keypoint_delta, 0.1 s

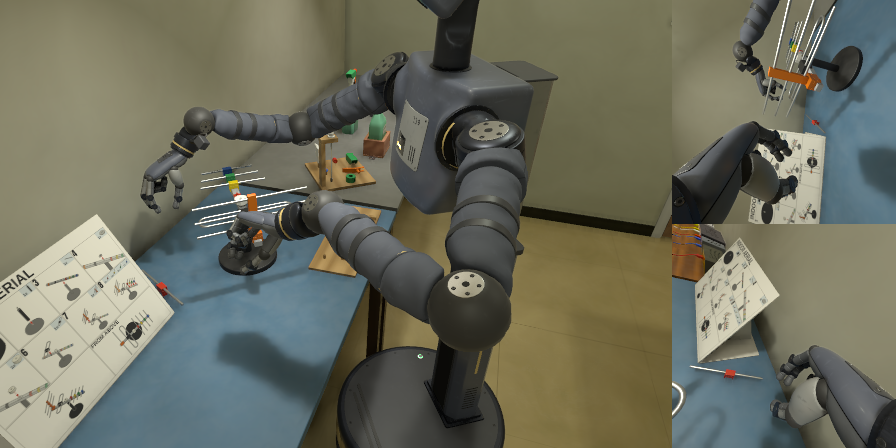R -420 609 1011, -1 99 -17, -89 -8 -45, 28, tips 14 25 125, 23 68 126, 6 68 125, -10 40 66, -22 39 60. L -179 556 720, -60 78 -21, 51 17 -84, 28, tips 15 -25 124, 24 -68 126, 6 -68 125, -10 -40 66, -21 -39 59. Camera 792, 0 55 84, 100 0 0

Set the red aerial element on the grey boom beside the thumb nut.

R486537462521496510520501492t500500500i500500500r500500500l501500500 L500500500t500500500i500499500m500500500r500500500l500500500
